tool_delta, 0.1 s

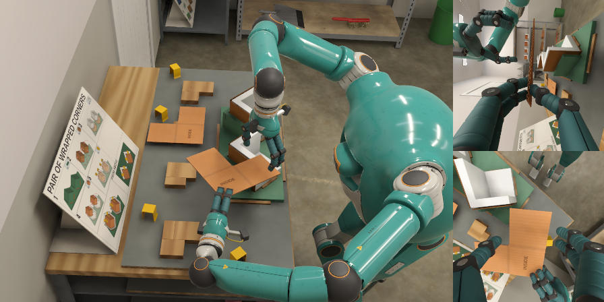R 127 949 930, 0 100 0, 65 0 -76, 89, tips 0 -53 146, 12 53 147, -12 53 147. L 35 1003 828, 20 0 98, -1 100 0, 0, tips 0 8 144, 12 -6 146, -12 -5 146. Base. Camera 1228, 3 71 70, 100 -4 0

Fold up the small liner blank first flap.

R506501501511490468485t500506500i500488500m500488500 L500500500t500471480i500524486m500524486 B500500500
